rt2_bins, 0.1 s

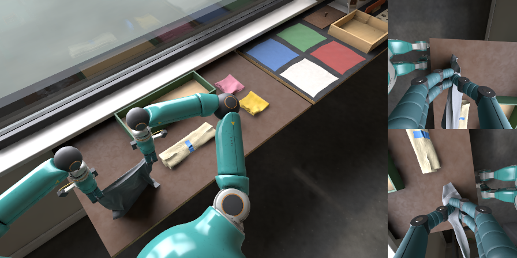R 429 -142 256, 0 0 -100, -98 18 0, 0, tips 0 -4 143, 12 2 144, -12 6 146. L 425 80 256, -1 -1 -100, 100 0 -1, 0, tips 0 6 143, 12 -6 145, -12 -7 146. Base. Camera -88 33 1119, 48 -36 -80, -62 -78 -2

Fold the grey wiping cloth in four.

0 131 132 126 128 128 128 255 128 128 128 128 128 128 128 128 128 131 132 127 128 128 128 255 128 128 128 128 128 128 128 128 128 128 128 128
